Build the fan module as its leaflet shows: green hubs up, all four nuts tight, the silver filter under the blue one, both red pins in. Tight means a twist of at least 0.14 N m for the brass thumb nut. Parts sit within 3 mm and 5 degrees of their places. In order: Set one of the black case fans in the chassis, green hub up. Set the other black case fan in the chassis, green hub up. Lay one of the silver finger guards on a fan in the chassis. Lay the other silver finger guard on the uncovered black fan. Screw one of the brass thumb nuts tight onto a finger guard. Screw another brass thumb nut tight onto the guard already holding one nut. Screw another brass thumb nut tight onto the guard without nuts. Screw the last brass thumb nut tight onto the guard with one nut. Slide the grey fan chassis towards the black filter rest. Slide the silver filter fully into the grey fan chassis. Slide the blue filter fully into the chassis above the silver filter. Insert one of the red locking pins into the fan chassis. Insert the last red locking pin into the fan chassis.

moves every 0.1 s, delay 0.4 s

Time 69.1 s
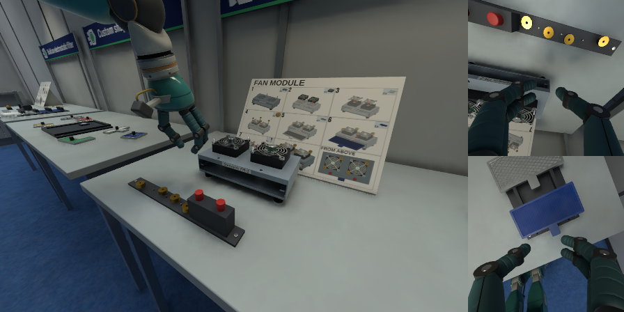C525 R607515238521596518560502420047t500467645i512531646m488531646e618453157 L471534335510597524406501535030t500524646i512477646m488477646e395453308 E532525

L472523498
L484517499499500501500
L494509500
L499503500
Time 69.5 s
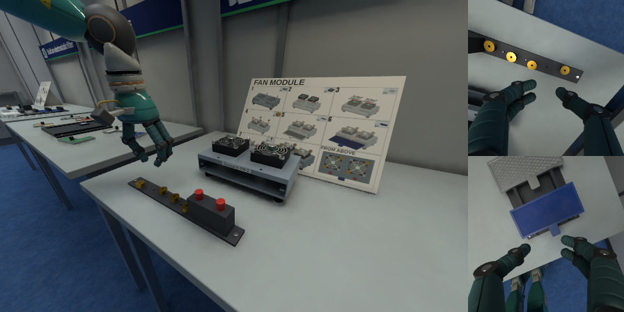C525 R607514238521596518560502420047t500467645i512531646m488531646e618452157 L449542333502600505403501525030t500524646i512477646m488477646e387452301 E532525

hold
hold
hold
L501504500499503500500
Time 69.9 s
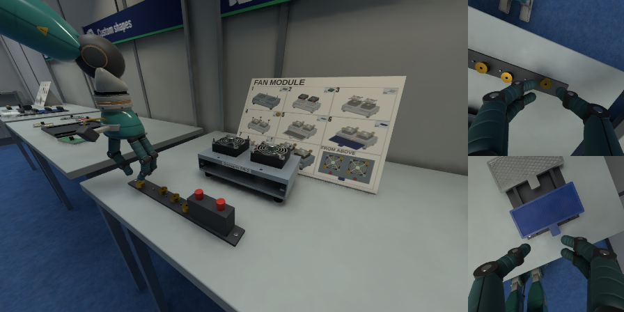C525 R607514238521596518560502420047t500467645i512531646m488531646e618452157 L440550332500600500403500524030t500524646i512477646m488477646e385453300 E532525

L501509500499505500500
L500512500500505500500
L500512500
L500511500500501501500
L500509500
